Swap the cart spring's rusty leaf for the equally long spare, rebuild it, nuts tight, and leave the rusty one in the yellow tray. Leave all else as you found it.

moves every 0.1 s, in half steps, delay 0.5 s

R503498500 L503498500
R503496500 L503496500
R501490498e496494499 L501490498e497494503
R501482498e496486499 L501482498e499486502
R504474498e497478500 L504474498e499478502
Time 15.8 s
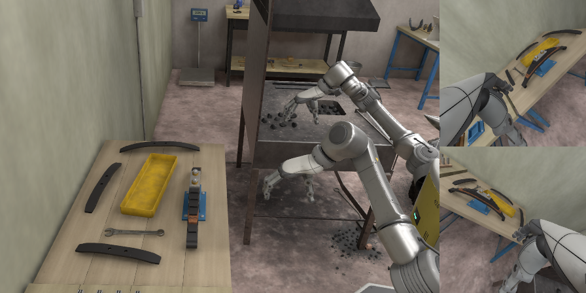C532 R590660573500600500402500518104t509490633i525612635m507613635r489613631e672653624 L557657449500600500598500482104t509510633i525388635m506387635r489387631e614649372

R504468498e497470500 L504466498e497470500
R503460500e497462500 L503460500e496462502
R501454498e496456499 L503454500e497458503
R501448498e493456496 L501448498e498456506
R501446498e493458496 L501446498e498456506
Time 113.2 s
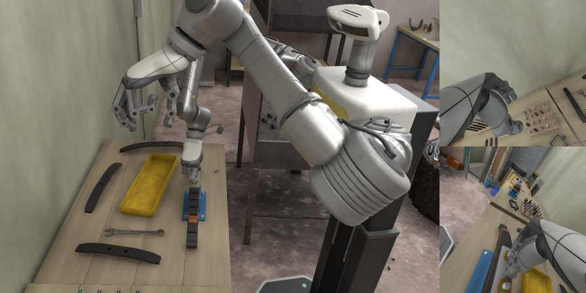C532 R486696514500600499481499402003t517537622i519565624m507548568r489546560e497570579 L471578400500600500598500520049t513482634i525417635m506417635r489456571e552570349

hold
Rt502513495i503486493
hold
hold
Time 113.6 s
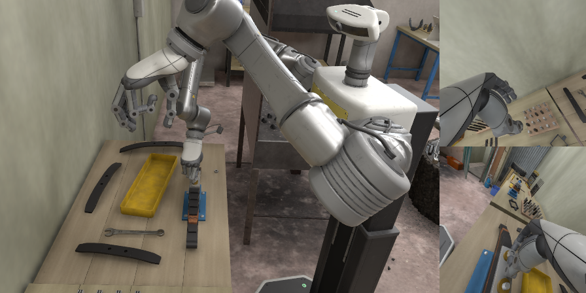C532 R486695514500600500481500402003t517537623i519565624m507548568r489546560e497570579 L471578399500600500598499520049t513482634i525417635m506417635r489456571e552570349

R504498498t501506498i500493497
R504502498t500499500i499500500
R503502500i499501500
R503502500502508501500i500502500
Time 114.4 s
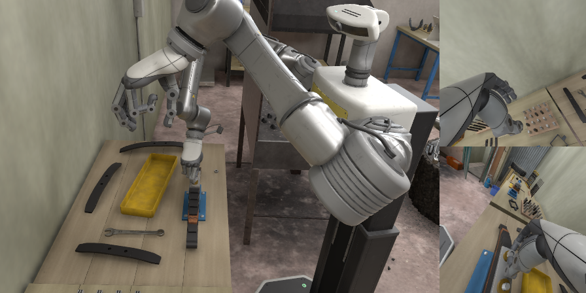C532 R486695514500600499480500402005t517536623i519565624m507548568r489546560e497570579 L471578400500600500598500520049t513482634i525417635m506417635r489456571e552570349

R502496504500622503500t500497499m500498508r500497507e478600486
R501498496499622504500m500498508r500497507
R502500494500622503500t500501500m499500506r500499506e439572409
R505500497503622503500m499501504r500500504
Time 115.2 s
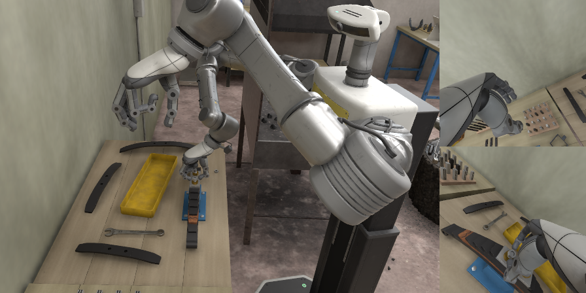C532 R487696514501600499400501494012t516530622i518571623m507546576r489543567e498601594 L471578399500600500598500520049t513482634i525417635m506417635r489456571e552570349

R500496497503622500500t501504500i500496500e480462432 Le496502502
R500496497501618498500t501505500i500496500e492486467
R500498500501582498500t501505500i501495500
R500498503501534498500t501505500i500500499
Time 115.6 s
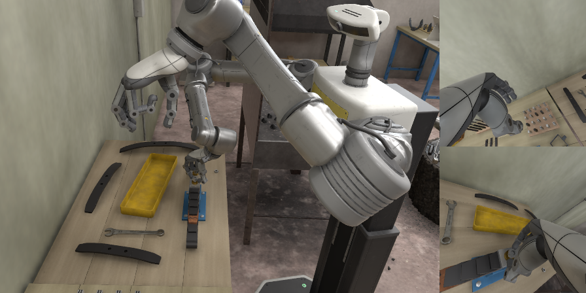C532 R487696514501600498433502574012t516531622i518571623m507547580r489543571e488612574 L471578400500600500598500520049t513482634i525417635m506417635r489456571e552570349

R503498503t501505500i500501500
R504498501500496500500t500503499i500497499
R503500503500460500500t500507497i501491497m500500497r500501497
R502500504499412502500t501511495i502487495r500500497
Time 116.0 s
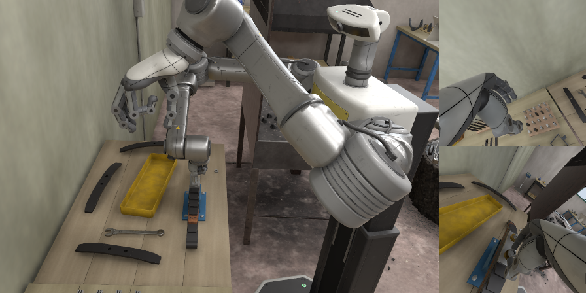C532 R487696513500600500512500599007t517535622i518569624m507547580r489543571e484605560 L471578399500600500598500520049t513482634i525417635m506417635r489456571e552570349

R502498504499386502500t501511496m500500496r500500497
R502496504500380500500t501511496m500500497r500500497
R502498504500380500500t501511497m500500497r500500497
R500498503500380500500t501511496m500500497r500500497
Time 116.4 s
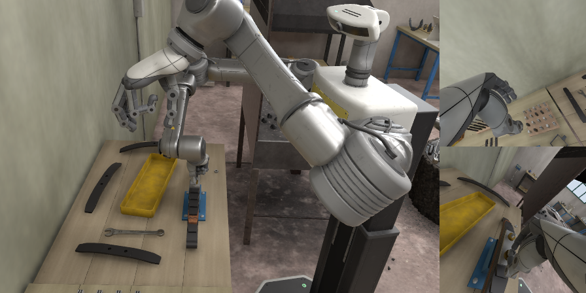C532 R487696513500600500515500599005t517537623i518568624m507547580r489543571e484606560 L471578399500600500598500520049t513482634i525417635m506417635r489456571e552570349

R497496503500382500500t501511496m500500497r500501497
R499498502499382502500t501511496m500500497r500501497
R499496502499380502500t501511496m500500497r500501497
R499496502499382502500t501511496m500500497r500501497e550458597
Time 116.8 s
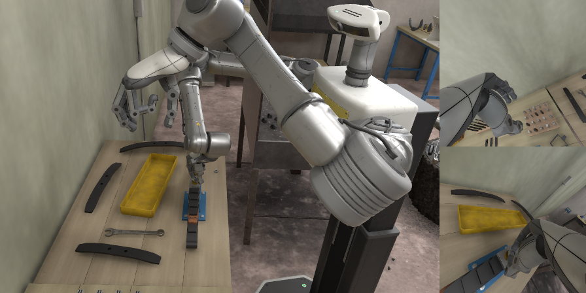C532 R487696514501600500437501578003t518538622i518566623m507547575r489544567e484598559 L471578399500600500598500520049t513482634i525417635m506417635r489456571e552570349

R500498500498380499500t501511496m500501497e563484616
R500500503498380499500t501511496r500501498e556486591
R500498500497380500500t501511497r500501499e523462520
R500498494496384499500t501510497m500501499
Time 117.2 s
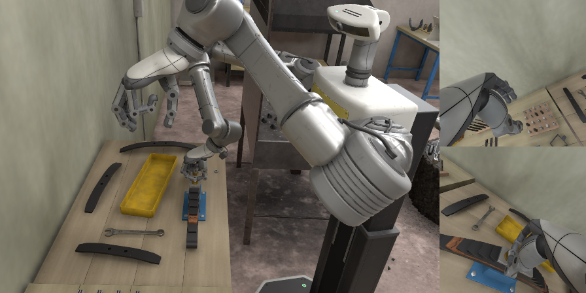C532 R487696514501600500400501499003t518538622i518566623m507547572r489544563e488587570 L471578399500600500598500520049t513482634i525417635m506417635r489456571e552570349

R497496495496422499500t500509497
R498494499498470499500t501510496
Rt501511496
Rt501511496
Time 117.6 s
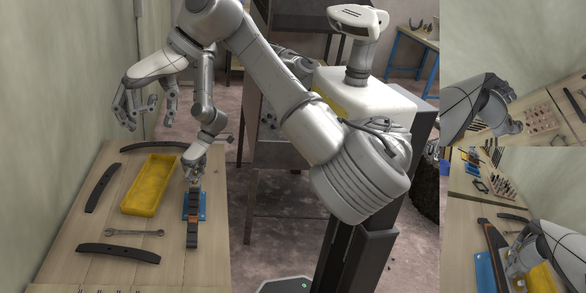C532 R487696515500600502439501421003t518539621i518567623m507548568r489546561e499580590 L471578400500600500598500520049t513482634i525417635m506417635r489456571e552570349

Rt501511496
Rt501511496
R500500497t501511497
Rt501511497
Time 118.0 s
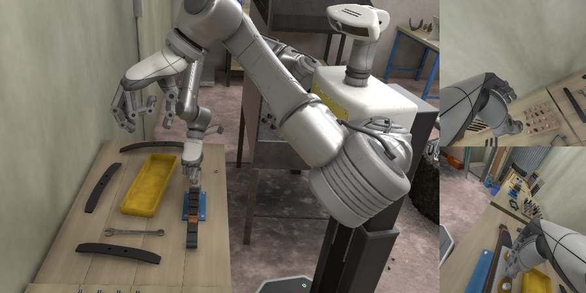C532 R486695514500600500481500402003t518538622i519566623m507549568r489546560e497570580 L470578399501600500598499520049t513482634i525417635m506417635r489456571e552570349

Rt501511496
R500500500t501511496
Rt501511496
Rt501511496
